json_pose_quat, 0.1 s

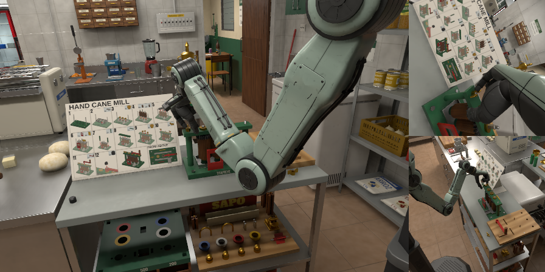R 625 -66 161, -4 -38 -92, 99 -13 1, 31, tips 19 21 149, 23 91 150, 8 52 88, -13 49 78. Camera -121 493 515, 71 -59 -39, -66 -75 -5
{"arm": {"position": [0.625, -0.066, 0.161], "rotation": [0.130, 0.737, 0.648, -0.144], "gripper": 0.031, "thumb": [0.019, 0.021, 0.149], "index": [0.023, 0.091, 0.150], "middle": [0.008, 0.052, 0.088], "ring": [-0.013, 0.049, 0.078]}}

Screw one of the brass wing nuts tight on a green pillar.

{"arm": {"position": [0.612, -0.081, 0.159], "rotation": [0.130, 0.744, 0.639, -0.149], "gripper": 0.034, "index": [0.017, 0.097, 0.150], "ring": [-0.014, 0.049, 0.077]}}
